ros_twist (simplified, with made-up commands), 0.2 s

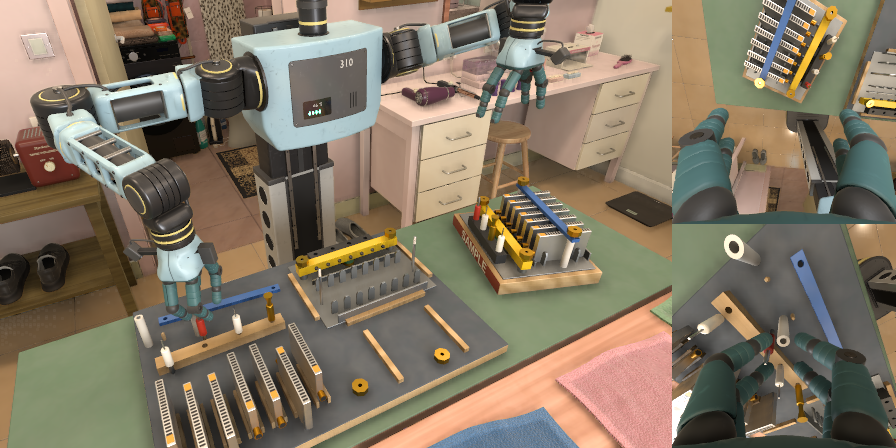R 380 -424 89, 5 7 -100, -77 64 0, 22, tips 19 -19 131, 19 19 131, -19 19 131, -19 -20 131. L 407 245 292, 0 0 -100, 0 -100 0, 112, tips 19 66 131, 19 -66 131, -19 -66 131, -19 66 131. Base. Camera 964 -510 607, -71 43 -56, 53 85 -3

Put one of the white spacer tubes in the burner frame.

right_twist: {linear: {x: -0.003, y: 0.001, z: -0.021}, angular: {x: 0.00, y: 0.00, z: 0.00}}
right_gripper: {position: 0.011}
right_thumb: {thumb_x: 0.000, thumb_y: 0.031, thumb_z: 0.000}
right_index: {index_x: 0.000, index_y: -0.027, index_z: -0.001}
right_middle: {middle_x: 0.000, middle_y: -0.027, middle_z: -0.002}
right_ring: {ring_x: 0.000, ring_y: 0.026, ring_z: -0.001}
left_twist: {linear: {x: 0.000, y: 0.000, z: 0.000}, angular: {x: 0.00, y: 0.00, z: 0.00}}
left_gripper: {position: 0.112}
left_thumb: {thumb_x: 0.000, thumb_y: 0.000, thumb_z: 0.000}
left_index: {index_x: 0.000, index_y: 0.000, index_z: 0.000}
left_middle: {middle_x: 0.000, middle_y: 0.000, middle_z: 0.000}
left_ring: {ring_x: 0.000, ring_y: 0.000, ring_z: 0.000}
cmd_vel: {linear: {x: 0.000, y: 0.000}, angular: {z: 0.00}}
